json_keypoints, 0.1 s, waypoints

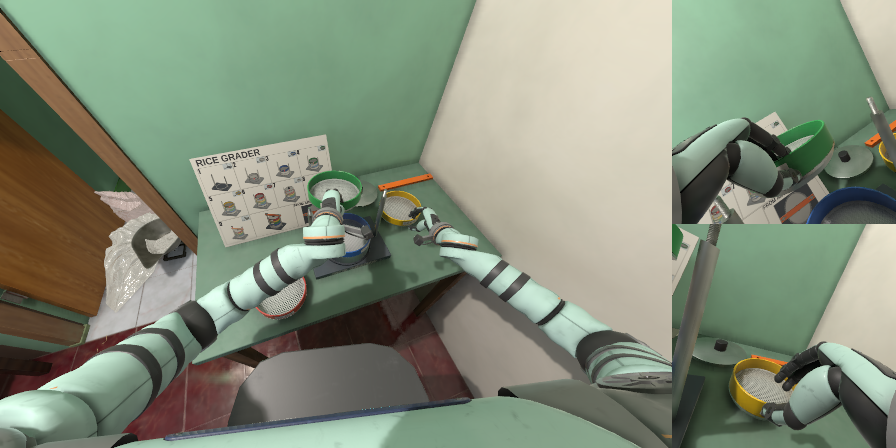R 517 -296 106, 47 31 -83, 87 -33 36, 26, tips 12 20 104, 18 59 106, 3 58 105. L 494 -60 225, 48 -29 -83, -88 -14 -46, 0, tips 13 -31 104, 18 -45 105, 3 -43 104. Base. Head -5 49. Camera 95 -10 671, 61 -6 -79, -9 -100 0
{"right": {"points": [461.1, -334.0, 205.3, 497.1, -288.8, 97.7, 536.9, -304.1, 114.3], "thumb": [12.4, 20.1, 104.2], "index": [18.1, 58.6, 105.6], "middle": [3.2, 58.4, 105.1]}, "left": {"points": [436.1, -25.9, 324.8, 485.0, -61.5, 220.7, 502.7, -58.7, 230.0], "thumb": [13.1, -30.7, 103.8], "index": [18.2, -44.5, 104.8], "middle": [3.0, -42.6, 103.7]}, "base": [0.0, 0.0, 0.000], "head": [-0.095, 0.864]}

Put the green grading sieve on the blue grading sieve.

{"right": {"points": [461.4, -333.2, 205.8, 496.9, -288.2, 98.0, 536.4, -303.3, 114.2], "thumb": [12.6, 20.1, 104.2], "index": [18.0, 58.7, 105.5], "middle": [3.2, 58.2, 105.0]}, "left": {"points": [376.6, -45.4, 260.5, 419.9, -86.3, 155.8, 438.3, -85.0, 164.9], "thumb": [13.6, -43.6, 98.8], "index": [17.4, -36.6, 101.1], "middle": [3.5, -40.8, 103.0]}, "base": [0.2, 0.8, -0.001], "head": [-0.087, 0.866]}
